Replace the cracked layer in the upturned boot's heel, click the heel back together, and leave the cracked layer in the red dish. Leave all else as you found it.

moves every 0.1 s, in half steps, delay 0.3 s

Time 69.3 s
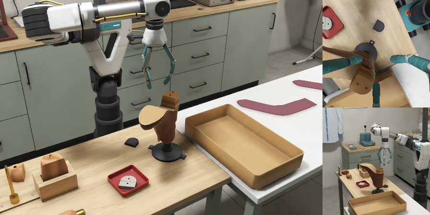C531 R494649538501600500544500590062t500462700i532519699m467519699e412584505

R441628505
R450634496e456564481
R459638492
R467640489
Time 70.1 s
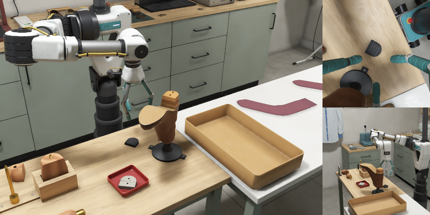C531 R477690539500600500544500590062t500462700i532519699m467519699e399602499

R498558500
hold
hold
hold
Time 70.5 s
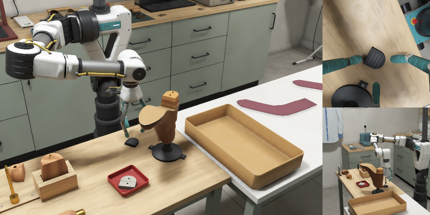C531 R476704538500600501543499590062t500462700i532519699m467519699e400611498

hold
hold
R502516502t500503500i498498500m503498500
R502534502t500508498i491494498m510494498
R501550504t500503500i497498500m503498500
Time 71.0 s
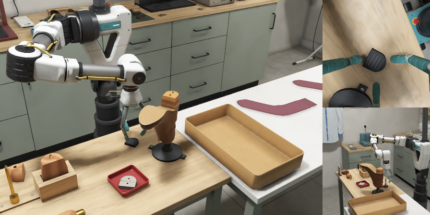C531 R476705538500600500543500590062t500462700i532519699m467519699e400612498

R501552504t500498500i501501500m498501500
R501538504498500500500i505503501
R500522502
hold
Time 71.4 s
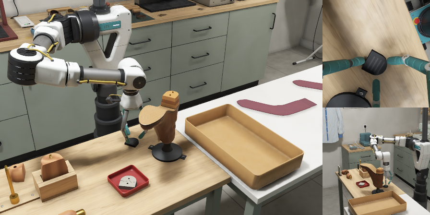C531 R476711538500600500543500590053t500466699i528516699m472516699e401616498

hold
hold
hold
hold
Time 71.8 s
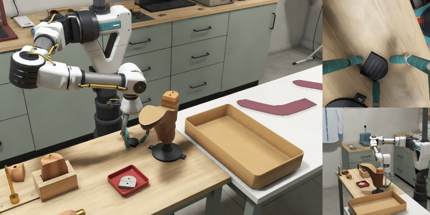C531 R476714538500600500543500590059t500464699i531518699m469518699e401617498

Rt500505500i496498500m504498500
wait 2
Rt500505500i496498500m504498500
Ri497498500m504498500
Rt500505500i497498500m504498500
Rt500500501i497498500m504498500
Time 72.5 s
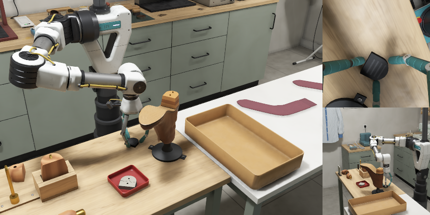C531 R476714538500600500543500590050t500470699i528516699m473516699e401617498

Rt500501500i500500501m500499500
Rt500506498i492495498m508495498
Rt500513496i485491495m515491495
Rt500517495i479487493m521487493
Ri480488494
R501486504
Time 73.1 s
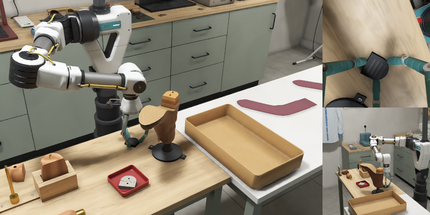C531 R476714538500600500543500590043t500474699i525515699m475515699e401617498

R501464504
R504430503
R506396503
R512370502
R518356501e493428507
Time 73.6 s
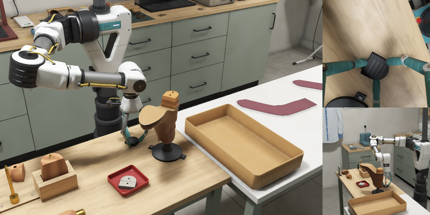C531 R476710538500600500543500590042t500474699i524515699m476514699e400615498

R526352500
R532350501
R540352502
R546352503
